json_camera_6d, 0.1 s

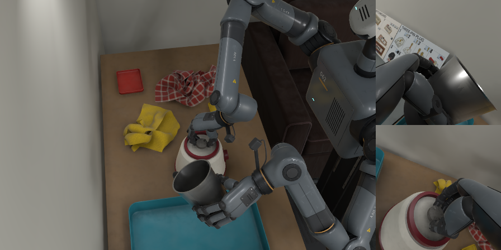R 46 55 1361, -1 63 78, -94 -28 21, 25, tips 16 25 123, 25 69 125, 6 66 124, -14 43 56. L 44 185 1056, -72 14 68, 42 -70 58, 90, tips 16 24 117, 27 -83 125, 6 -82 126, -16 -83 122. Camera 1241, 1 -64 -77
{"right": {"position": [0.046, 0.055, 1.361], "rotation": [-0.353, 0.724, -0.592, -0.935, -0.281, 0.215], "gripper": 0.025, "thumb": [0.016, 0.025, 0.123], "index": [0.025, 0.069, 0.125], "middle": [0.006, 0.066, 0.124], "ring": [-0.014, 0.043, 0.056]}, "left": {"position": [0.044, 0.185, 1.056], "rotation": [-0.561, -0.698, -0.446, 0.415, -0.703, 0.578], "gripper": 0.090, "thumb": [0.016, 0.024, 0.117], "index": [0.027, -0.083, 0.125], "middle": [0.006, -0.082, 0.126], "ring": [-0.016, -0.083, 0.122]}}

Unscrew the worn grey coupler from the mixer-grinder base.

{"right": {"position": [0.044, 0.055, 1.357], "rotation": [0.101, 0.768, -0.632, -0.995, 0.066, -0.079], "gripper": 0.010, "thumb": [0.020, 0.049, 0.116], "index": [0.024, 0.056, 0.121], "middle": [0.006, 0.056, 0.120], "ring": [-0.013, 0.042, 0.057]}, "left": {"position": [0.045, 0.185, 1.055], "rotation": [-0.561, -0.696, -0.449, 0.413, -0.705, 0.576], "gripper": 0.076, "thumb": [0.016, 0.001, 0.125], "index": [0.025, -0.057, 0.120], "middle": [0.006, -0.066, 0.122], "ring": [-0.017, -0.077, 0.121]}}
